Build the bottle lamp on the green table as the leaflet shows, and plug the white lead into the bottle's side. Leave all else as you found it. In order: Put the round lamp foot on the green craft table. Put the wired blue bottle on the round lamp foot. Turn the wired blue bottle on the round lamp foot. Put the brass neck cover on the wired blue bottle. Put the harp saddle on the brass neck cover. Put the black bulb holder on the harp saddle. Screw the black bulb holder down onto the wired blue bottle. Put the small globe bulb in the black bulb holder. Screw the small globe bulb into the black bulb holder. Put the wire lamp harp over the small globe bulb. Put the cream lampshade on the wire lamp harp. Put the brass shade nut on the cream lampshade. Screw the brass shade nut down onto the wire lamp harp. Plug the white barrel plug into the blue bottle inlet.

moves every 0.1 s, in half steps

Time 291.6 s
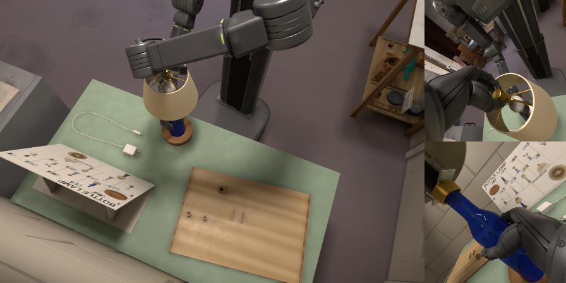C567 R476749375568503427427500432048t513507604i517567605m503568605r489569602l477572592e486700473 L474674376502600503499503400019t513478605i520446606m505448605r492464547l482465543e538602354

Lt500502500i500498500m500498500
Lt500503500i500498500m500497500
Rm500495499l500499500 Lt500507500i500492500m500490500r500500501l500501501
Li500492500m500487500r500500503l500502504
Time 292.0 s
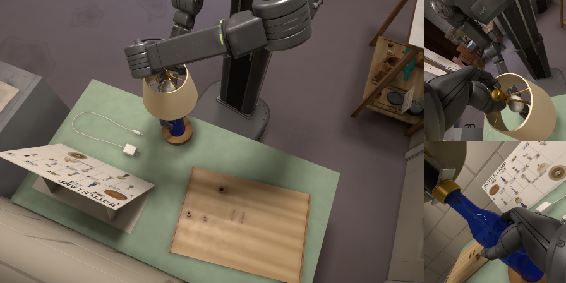C567 R476749375568503427427500432048t513506604i517567605m503567605r489569602l477572592e486700473 L474674376502600503499503400030t513483605i520440606m505441605r492464548l482466543e538602354

Lm500491500r500501503l500501503
Lm500497500r500502505l501501503
Lr500501503l501500504
R504498499 Lm501501500r500500503
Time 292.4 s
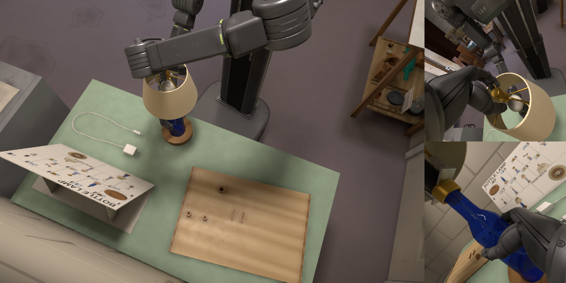C567 R476749375568503427427500432048t513506604i517567605m503567605r489569602l476573592e486700473 L474674377502600503499503400038t513486605i520436606m505435605r492465553l482467548e538602354

Lr500500502l500500503
hold
Lr500500501
Lr500500501
hold
L500500502498496500500r500501501
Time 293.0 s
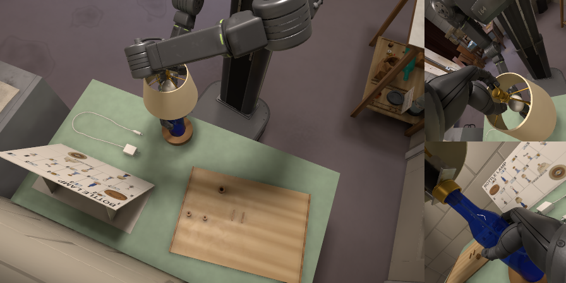C567 R476749375568503427427500432048t513507604i517567605m503567605r489569602l476573592e487700473 L474674377502600503499503400038t513486605i520436606m506435605r492465555l482467550e538602354

Rt500517499i500490499l500497501 L501500504488470500500
L501500506473438499500
L501498508464402494500
Rt499517499l500499500 L501498508461380489500e521404537
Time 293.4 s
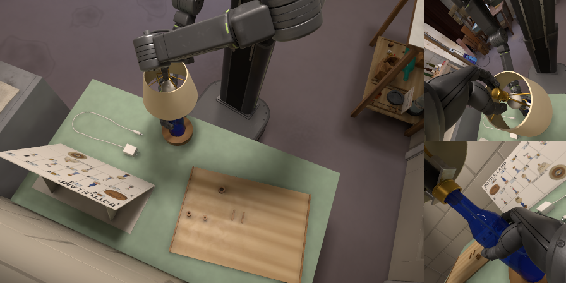C567 R476749375568503427427500432048t513506604i517567605m503567605r489569602l476572592e487700473 L474675377503600495519494402038t513486605i520436606m506435605r492466556l482467550e541595356

L499496506464366482500e499406553
R500500502 L495498507472362479500
L492498503483370483500
L494498501492386489500
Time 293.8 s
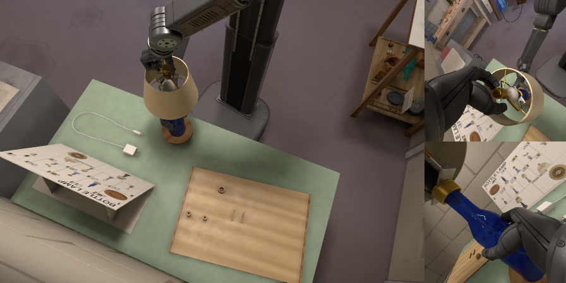C567 R476749375568503427427500432048t512507604i517567605m503567605r489569602l476573592e487700473 L474675377525596485582471451038t513486605i520436606m506435605r492466556l482467550e538578368

L498498498497422496500
L502498498498458500500
hold
hold
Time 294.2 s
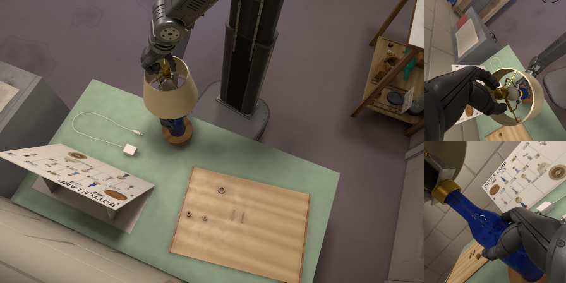C567 R476749375568503427427500432048t512507604i518567605m503567605r489569602l476573592e487700473 L474674377530595493593469482038t513486605i520436606m506435605r492466556l482467550e534572377

hold
hold
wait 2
L503500504
hold
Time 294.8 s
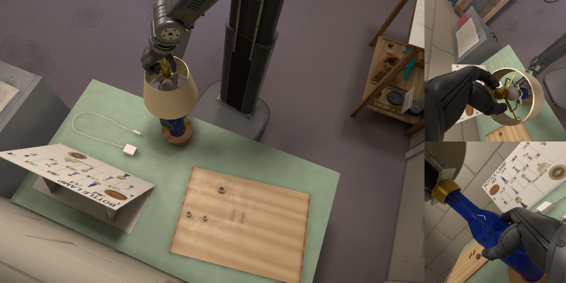C567 R476749375568503427427500432048t512507604i518567605m503567605r489569602l476573592e487700473 L474674377530595493594469483038t513486605i520436606m506435605r492466556l482467550e533572377

hold
hold
L501498506t500497500i499504500m500503500
L504496509t500495500i499506500m500505500
Lt500495500i500507500m500506500
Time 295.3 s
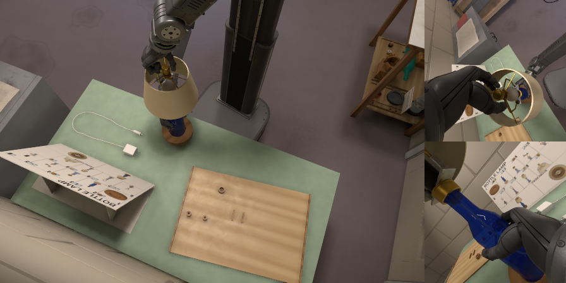C567 R476749375568503427427500432048t512507604i518567605m503567605r489569602l476573592e487700473 L474674378530595493594469483031t513483605i520440606m506439605r492466556l482467550e533571378

Lt500495500i500507500m500506500
Lt500495500i500507500m500506500
Rt501517499i500491499l499497501 Lt500495500i500507500m500506500
L500498502500502500500t500495500i500507500m500506500
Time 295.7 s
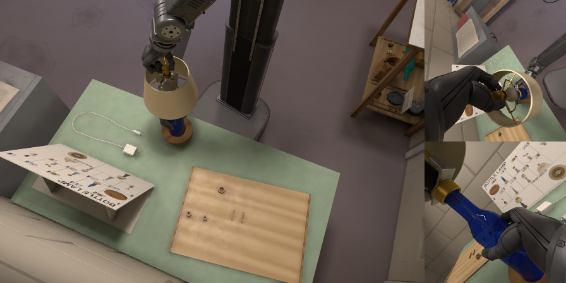C567 R476749375568503427427500432048t513507604i518567605m503567605r489569602l476573592e487700473 L474674378530595493594469483020t513479605i520447606m506445606r492466556l482467550e533571378

L500498502500508500500t500497499i500504499m499502499
L503498504500532500500t501489497i499506498m499504498r500500498l500500499
Rl500498500 L503498504500562500500t501482494i498508496m499507496l500500498e527544434
L505498505502596500500t501482494i498509496m500508496r500500497l501500498e541578399
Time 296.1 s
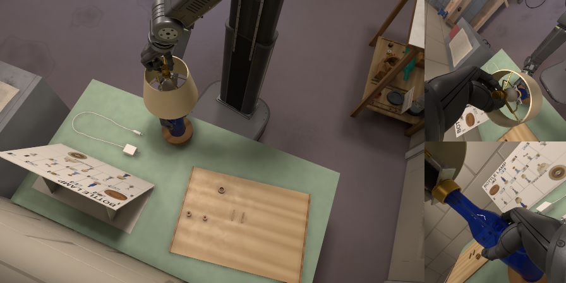C567 R476749375568503427427500432048t513506604i518567605m503567605r489569602l476572592e487700473 L474674379528595487587469462017t513476604i520448606m505446605r492466554l482467549e535574374

L505498505502620500500t501482494i498511496m500510496l501500498e544616382
L506498501500634500500r500500498l501499498e534626396
L506496497498638500500t501483495r500500498
L506496499500640500500r500500498l500500498
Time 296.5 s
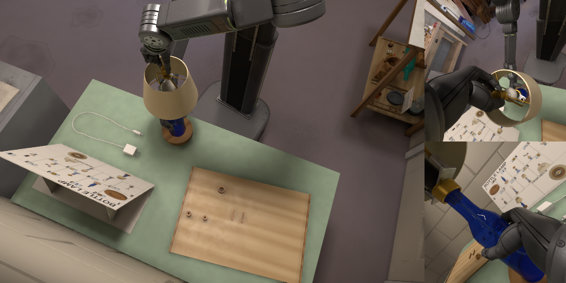C567 R476749375568503427427500432048t513507604i518567605m503567605r489569602l476572592e487700473 L475674378512595470537468413016t513476604i521449606m505446605r492466551l483466546e541591357

L507496503500642500500
L505496505500642500500r500500498l500500498e467542500
L507498503500642500500
L507498503500642498500e460496524
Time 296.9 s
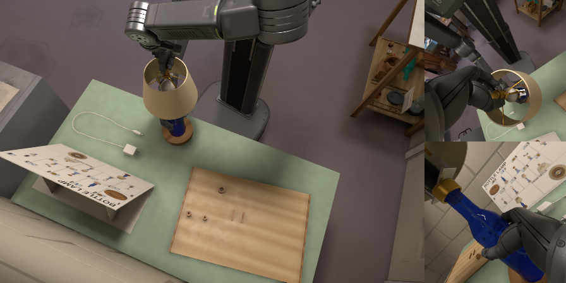C567 R476749375568503427427500432048t513506604i518567605m503567605r489569602l476572592e487700473 L475674378490595470471468410016t513476604i521449606m505446605r492466550l482466545e537600356

L506498501500640498500r500499498l500499499e456472537
L504496501500630498500e459460540
Rt499517499l500497500 L502496502500612498500t500487496i498508497m500507497e467456541
L502496502500576498500t500495499i499503499m500502499r500500501l500501500
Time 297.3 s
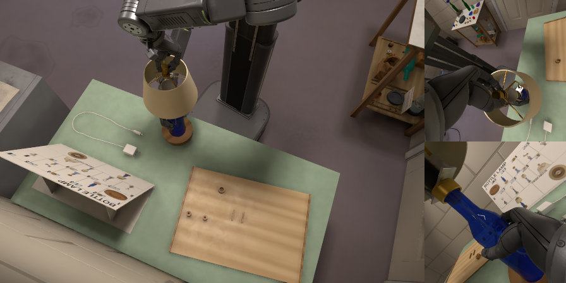C567 R476749375568503427427500432048t513506604i518567605m503567605r489569602l476572592e487700473 L475674378472595485417468454016t513476604i520449606m505446605r492466548l482465544e531595361

Lt500501500i500499500m500499500
Lt500501500i500499500m500499500r500501501
Lt500502500i500499500m500498500
Rl500496501 Lt499502500i500498500m500498500
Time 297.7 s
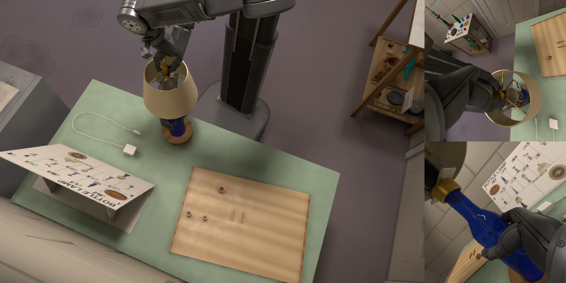C567 R476749375568503427427500432048t513506604i518567605m503567605r489569602l476572591e487700473 L475674378471595490410469469021t514479605i521446606m505443606r492466549l482467544e529593363

Lt499505500i500493500m500495500r500500501l501500501
Lt499508500i500488499m500492500r500500503l500500503
Lt499506500i499490499
Rt498517499r500497500l501498500 Lt500503500i499495500
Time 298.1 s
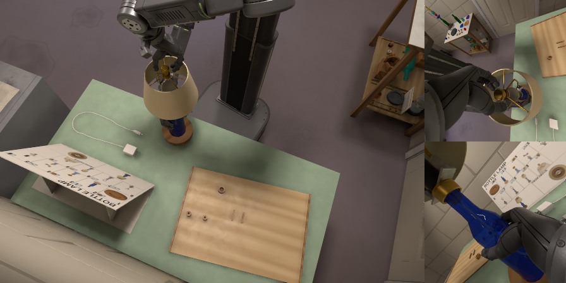C567 R476749375568503427427500432048t513506604i518567605m503567605r489569602l476571592e487700473 L475674378471595489410469469037t513486605i520435605m505436606r492467552l482467546e529593363

L502500500500486500500i499500500r500500502l500500502
L502500502500456500500i500501500l500500502e502494502
L501500504500420500500r500500503l501501503
Rl500496501 L499498504500390500500m500501500
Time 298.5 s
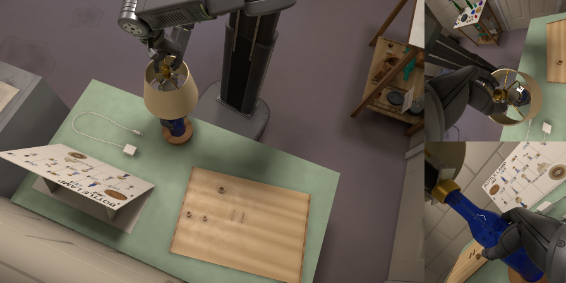C567 R476749375568503427427500432048t513506604i518567605m503567605r489569602l477572591e486700473 L475674378475595482423469445038t513486605i520436605m505435606r492467554l482467549e530592363

L497498505500370500500e525502483
L497498505500362502500e539520467
L498500502500360502500e551536454
Rt499517499l500497500 L498498500500358502500e550524460
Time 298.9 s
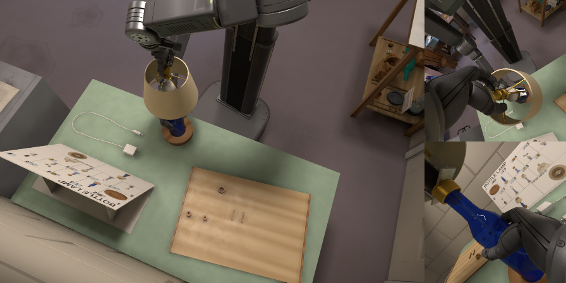C567 R476749375568503427427500432048t512506604i518567605m503567605r489569602l476572592e487700473 L474674378491595469475468409037t513486605i520436605m505436606r492467555l482468550e535594359

L498498500502358502500
L496498501502358502500
L496498501500358502500e525452514
L496498501500358502500
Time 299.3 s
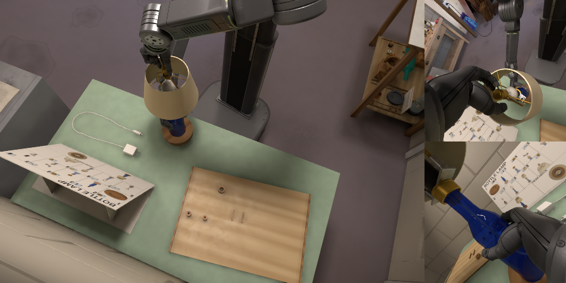C567 R476749375568503427427500432048t513506604i518567605m503567605r489569602l476572591e487700473 L475674378519595474557468425037t513486605i520436605m505436606r492467555l482468550e541591358

Rl500496501 L498498500502364502500
L498498502502376502500e474410578
L500498500502402502500
L500498498500440500500
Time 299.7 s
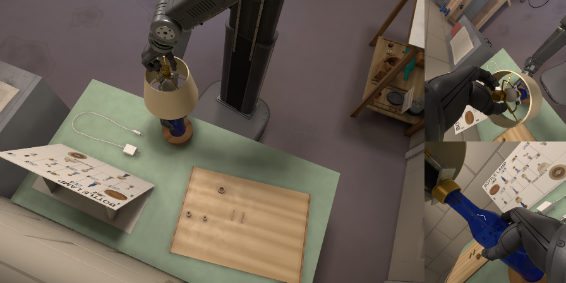C567 R476749375568503427427500432048t513506604i518567605m503567605r489569602l476571592e487700473 L475674378530595492592469476037t513486605i520436605m505436606r492467555l482468550e538577368

hold
hold
hold
hold
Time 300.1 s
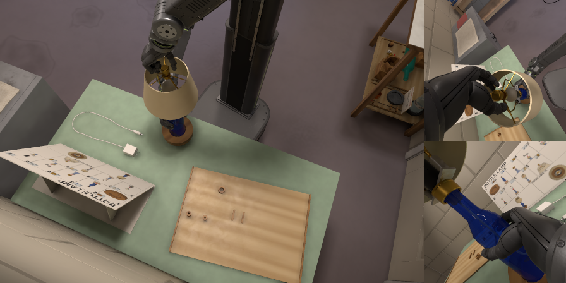C567 R476749375568503427427500432048t513506604i518567605m503567605r489569602l476571592e487700473 L474674378531595494593469483037t513486605i520436605m505436606r492467555l482468550e536574373

hold
hold
L502500502t500495500i500505500m500506500
hold
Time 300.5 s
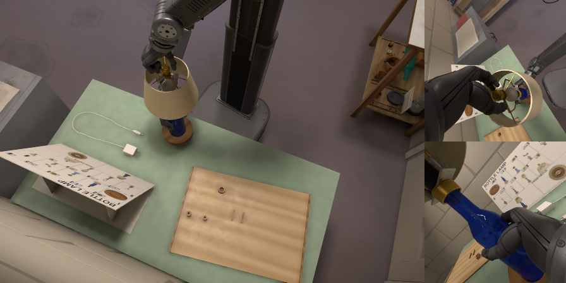C567 R476749375568503427427500432048t513506604i518567605m503567605r489569602l476571592e487700473 L474674378531595494593469483033t513484605i520438605m505439606r492467555l482468550e536574373

Lt500495500i500505500m500506500
Lt500495500i500505500m500506500
Li500505500m500506500
Lt499495500i500505500m500506499
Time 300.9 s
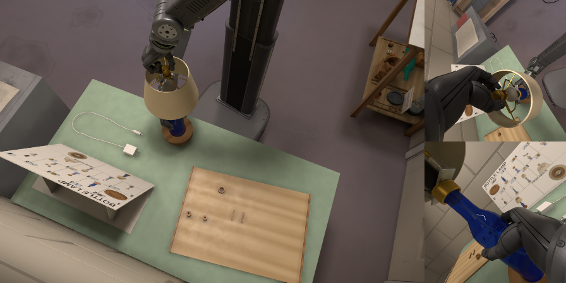C567 R476749375568503427427500432048t513506604i518567605m503567605r489569602l476571592e487700473 L474674378531595494593469482021t513479605i520444605m505445606r492467555l482468550e536574373

L502500502500502502500t499495500i500505500m500501499
L502500502500508502500t499500500i500505500
L503500504500532500500i500503500
L503498504500562500500t501492498i499503499m500506498
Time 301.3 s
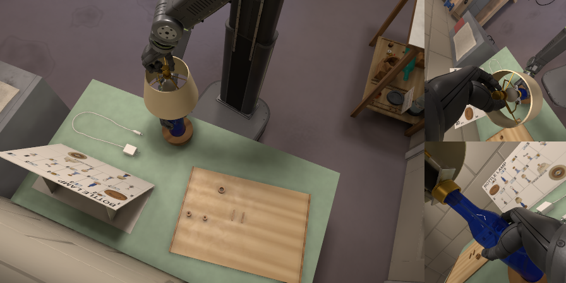C567 R476749375568503427427500432048t513506604i518567605m503567605r489569602l476571592e487700473 L474674378530595491591469473020t512479605i520448606m505445605r492467555l482468550e537575371

L503500506500596500500t502484495i499504498m500508497r500500498l500500498
L505498503500620500500i499504498e527598416
L506498501500634500500t500484495i499506498m500509497r500500497l501500498
L506498501500640500500t499484495i499507497m500510496l501500498
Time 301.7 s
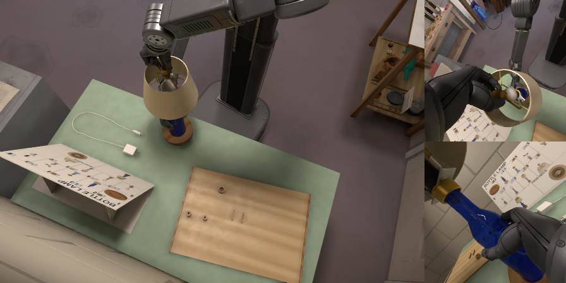C567 R476749375568503427427500432048t513506604i518567605m503567605r489569602l476571592e487700473 L475674378520595476562468428016t514475604i520447605m505445605r492467553l482468548e541588359

L507498503500642500500t499483495i499508497m500511496r500500498
Rm500496500l501497500 L505498505500642500500r500500498l500500498
L505496503500642500500r500500498l500500498e466538502
L504498501500642498500r499500498
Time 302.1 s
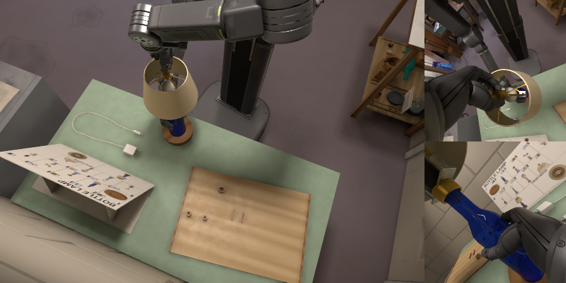C567 R476749375568503427427500432048t513506604i518567605m503567605r489569602l476571591e487700473 L475674378493595469481468407016t514475604i520448605m506446606r492467550l483467545e538599355

L506498501500644498500e458496524
L506498501500640498500r500499498l500499499e456470537
L504496501500630498500e460460540
L502496500500610498500t499487496i499505499m499508497e467458541
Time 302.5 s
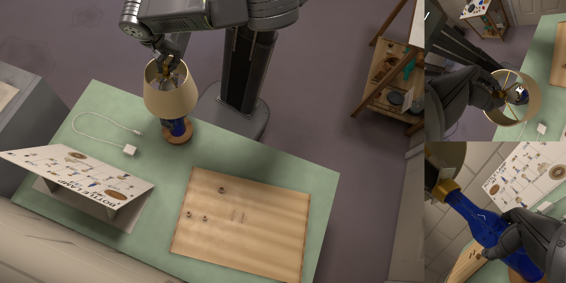C567 R476749375568503427427500432048t513506604i518567605m503567606r489569602l477571591e487700473 L475674378474595483421468448016t514475604i520448605m506446606r492466548l482467544e532597360

L502496500500576498500t500496499i500502500m500503499r500500501l500501500
Lt500501500i500499500m500499500r499501501
Lt500501500l500501501
Rl500496501 Lt499502500i500498500m500498500
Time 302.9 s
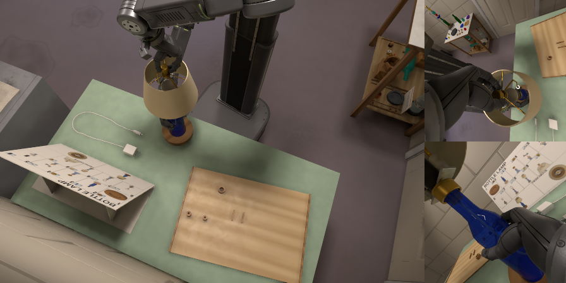C567 R476749375568503427427500432048t513506604i518567605m503567606r489569602l477571591e487700473 L475674378471595489410469469020t514477605i521446605m506444606r491467549l482468545e529593363

L502498502500502500500t499502500i500498500
Lt499505500i500494500m500494499r500500501
Lt499508500i499490500m500492499r500500502l500500502
Lt499506500m500494499r500499504
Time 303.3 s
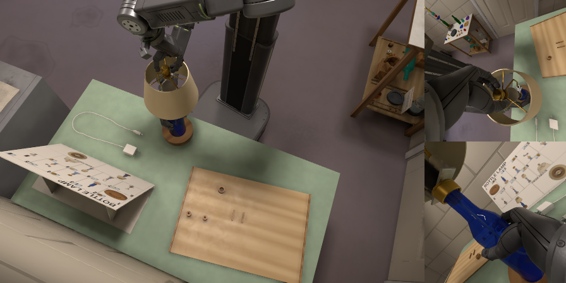C567 R476749375568503427427500432048t513506604i518567605m503567606r489569602l476571592e487700473 L475674378471595490410469469030t513482605i520440605m506439605r491467550l482468546e529593363

L502500502i500496500
L502500502498484500500r500499503l501500501
L501500504498454500500r500500502l501500501e502494502
L501500504500420502500r500500502l501500501
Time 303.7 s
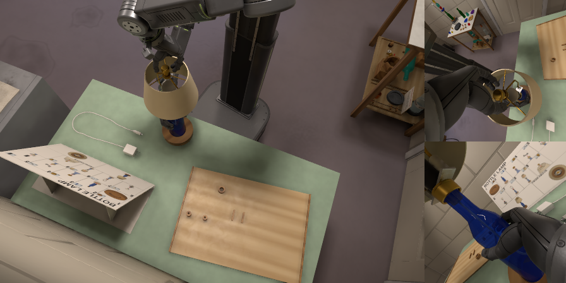C567 R476749375568503427427500432048t513506604i518567605m503567606r489569602l476571592e487700473 L475674378472595485415469457037t513485605i520436605m506436605r492466554l482468548e529593363

L499500504500390502500l500500501
L499498504500370502500l500500501e525502483
L497498505500362500500l500500501e537518469
L496498503502358502500e551536454
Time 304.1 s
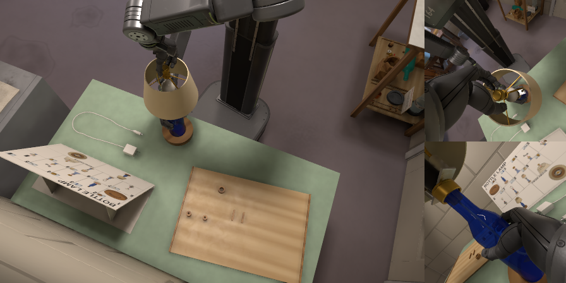C567 R476749375568503427427500432048t513506604i518567605m503567606r489569602l476571592e487700473 L474674378489595470465468412037t513485605i520436605m506436605r491466555l482468549e533593361

L496498503502358502500l500500501e550522462
L498500500502358502500
L498498500500358502500l500499501
L496498501500358502500e523450514
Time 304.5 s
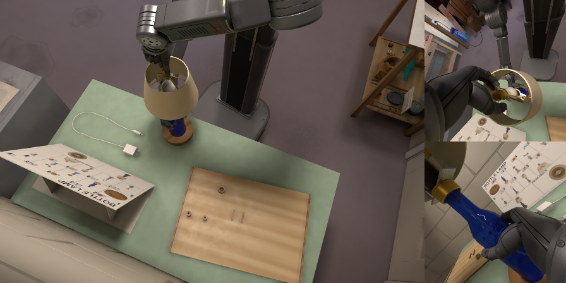C567 R476749375568503427427500432048t513506604i518567605m503567606r489569602l476571592e487700473 L475674378513595471541468415037t513485605i520436605m506436605r491466555l482467550e540593357

L496498501500358502500
L496498501502364502500
L498498500502378502500
L500498500502404502500
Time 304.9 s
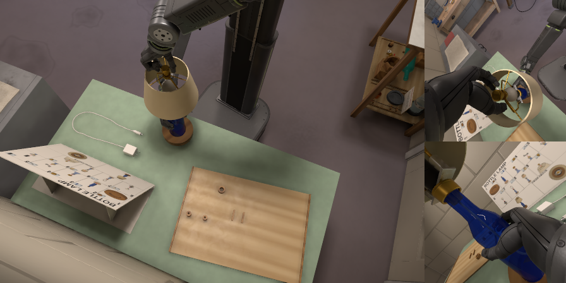C567 R476749375568503427427500432048t513506604i518567605m503567606r489569602l476571592e487700473 L474674378528595486586469459037t513485605i520436605m506436605r491466555l482467550e540581364

L502498500500440502500
hold
hold
hold
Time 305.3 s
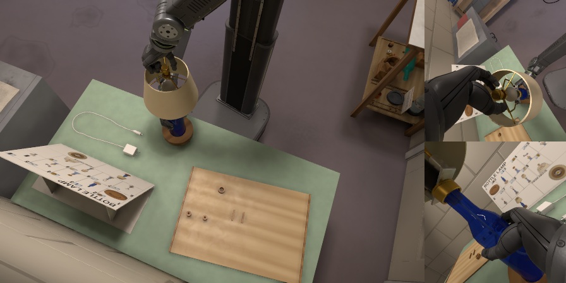C567 R476749375568503427427500432048t513506604i518567605m503567606r489569602l476571592e487700473 L475674378530595494594469483037t513485605i520436605m506436605r491466555l482467550e536574373

hold
hold
hold
L498498500t500495500i500505500m500505500
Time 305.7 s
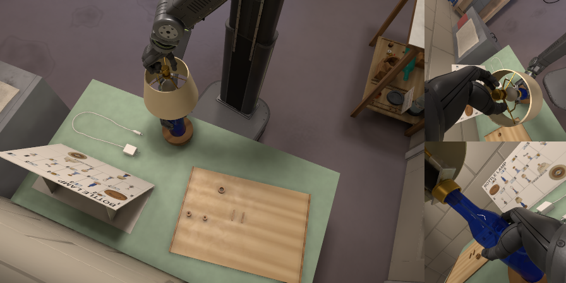C567 R476749375568503427427500432048t513506604i518567605m503567606r489569602l476571592e487700473 L475674378530595494594469483037t513485605i520436605m506436605r491466555l482467550e536574373

L498498498
Lt500495500i499505500
Lt500495500i499505500m500505500
L500500500t500496500i500505500
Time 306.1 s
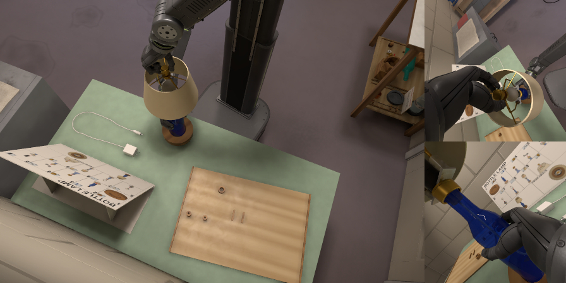C567 R476749375568503427427500432048t513506604i518567605m503567606r489569602l476571592e487700473 L474674377530595494594469483024t513479605i520443605m506442605r491466555l482467550e536574373

Lt500495500i500505500m500505500
L500500502500502500500t500495500i500505500m500505500
L502498502500508500500t499500500i499500500m500505500
L503498504500532500500t500493498i500503499m500502499
